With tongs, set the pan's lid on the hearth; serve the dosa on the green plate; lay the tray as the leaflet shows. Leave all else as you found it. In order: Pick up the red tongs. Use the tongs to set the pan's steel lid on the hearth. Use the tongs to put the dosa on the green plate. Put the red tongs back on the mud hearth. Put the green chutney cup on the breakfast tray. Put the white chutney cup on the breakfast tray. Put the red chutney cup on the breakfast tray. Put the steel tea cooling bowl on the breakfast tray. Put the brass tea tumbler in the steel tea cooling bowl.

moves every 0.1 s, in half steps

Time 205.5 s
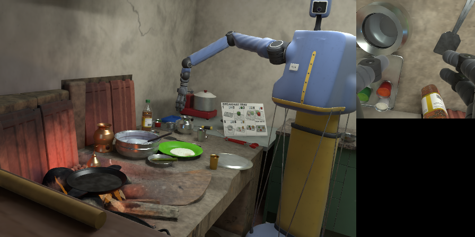C513 R513627889496600498470497405081t500447677i515550678m485551678e604482920

R542498390e496510499
R544498391500498503500e488518496
R542498393e482520494
R542496393500498503500
R544498391
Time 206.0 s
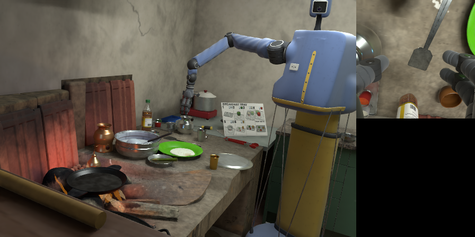C513 R523627861493600499471497404081t500447677i515550678m485551678e602484919

R544498391500498503500
R542498390
R542496393500500503500
R542496393
R544496391502498501500e446544469
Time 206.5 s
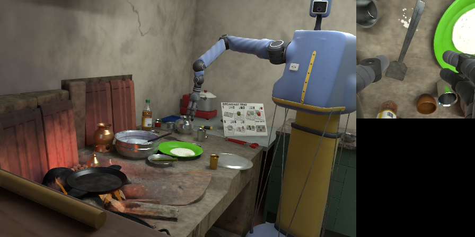C513 R533627832490599500472497404081t500447677i515550678m485551678e590491914

R544498391502498501500
R542498390500498503500
R542498393500498503500
R544498391502498504500
R544498391
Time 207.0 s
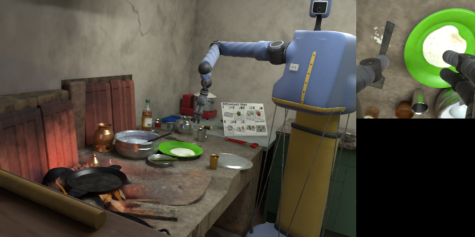C513 R544627803487599501474498404081t500447677i515550678m485551678e572504901

R544496391502498501500
R544496391503498502500e419558407
R540496403
R531498426
R525500444502500501500
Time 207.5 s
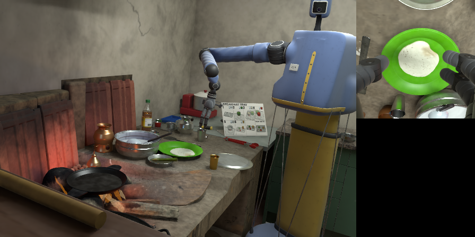C513 R553627777486599502474499403081t500448677i515550678m485551678e553519878

R523498450e463508442
R524496446e457490433
R525496437500498503500e451480421
R528498434e452482412
R528496429502500501500e452480402
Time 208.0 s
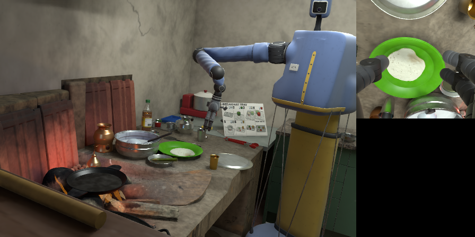C513 R558627762484599503475499403081t500448677i515550678m485551678e540518857

R534496418503500502500e446478380
R538496406502498504500e448478360
R539496400e458474349
R542498400502498501500e467474351
R540504406502500501500e478466349
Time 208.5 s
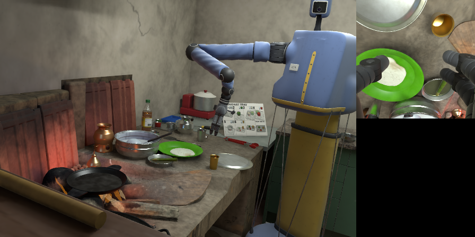C513 R567627738482598504476500403081t500448677i515550678m485551678e526512817

R537512414500500503500e484448354
R529534432500498503500e493452372
R519558452e502486408
R512568477e505522455
R506560492
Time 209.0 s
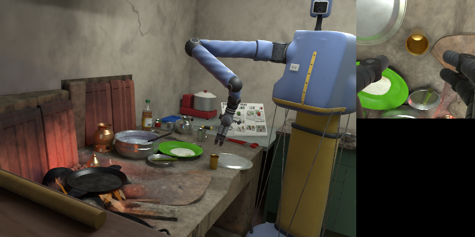C513 R573639722480598506476501403081t500448677i515550678m485551678e525505785

R504538501
R503514502
hold
hold
hold
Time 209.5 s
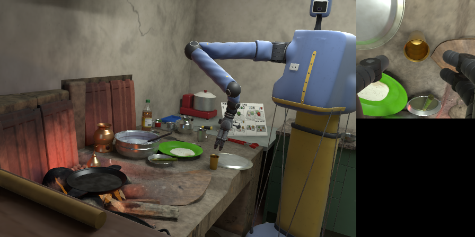C513 R573644722480598505477500403081t500448677i515550678m485551678e525509785

hold
hold
R504496501
hold
hold
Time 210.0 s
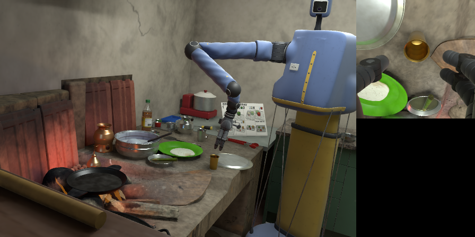C513 R573644722480598505477500403081t500448677i515550678m485551678e525509785

R500516500
R496536499
R492558501
R490570500e504546508
R489568502
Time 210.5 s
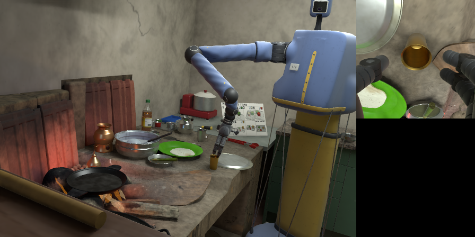C513 R571656722480598505477501403081t500448677i515550678m485551678e525517785

R492556501
R493540503
R496530502
R497518500
R503508500
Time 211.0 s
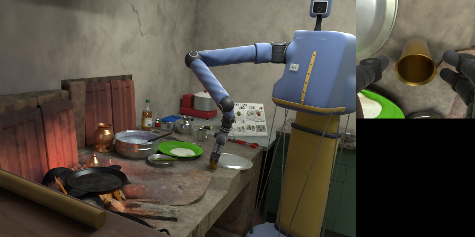C513 R568667722480598505477500403081t500448677i515550678m485551678e526524787

hold
R503498500
Rt500504500i500496500m500496500
Rt500505500i500495500m500495500
Ri500495500m500495500
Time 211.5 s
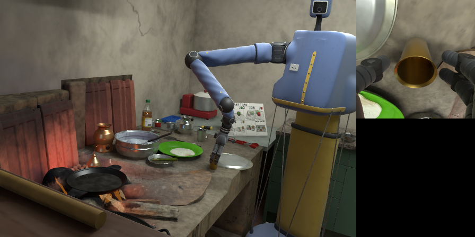C513 R568667722480598505477500403075t500450677i515548678m485548678e526525787

Rt500505500i500495500m500495500
Rt500505500i500495500m500495500
Rt500505500i500495500m500495500
Rt500505500i500495500m500495500
Rt500505500i500495500m500495500
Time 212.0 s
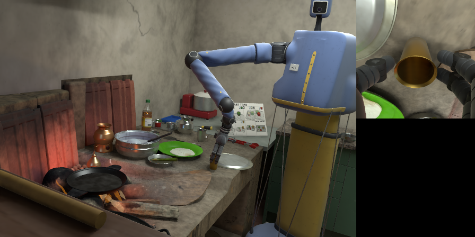C513 R568667722480598505477500403062t500457677i515541678m485541678e526525787

Rt500505500i500495500m500495500
Rt500506500i500495500m500495500
Rt500506500i500495500m500495500
Rt500506500i500495500m500495500
Rt500506500i500495500m500495500
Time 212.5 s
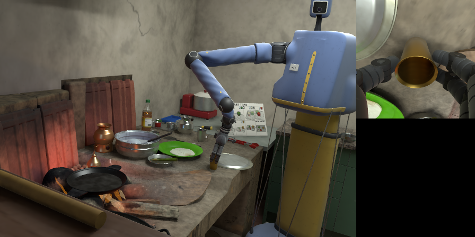C513 R568667722480598505477500403047t500465677i515534678m485535678e526525787

Rt500500499i500495500m500499500
Rt500502500i500499500
Rt500506498i500497499m500496499
Rt500511497i500495498m500493498
Rt500513497i500493498m500491498
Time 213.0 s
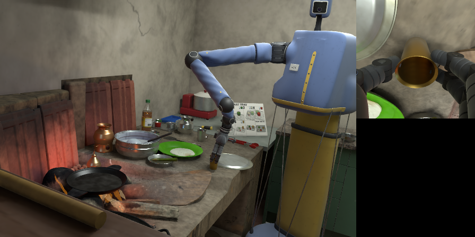C513 R568667722480598505477500403044t500466677i515532678m485534678e526525787

Rt500511497i500492498
hold
hold
R503480500
R502460501e495470507
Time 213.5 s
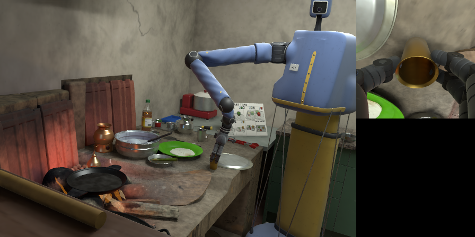C513 R568666722480598505477500403043t500467676i515532678m485534678e526524787

R497438515
R491424533
R485418556
R478418568e499442598
R475418576e502438610
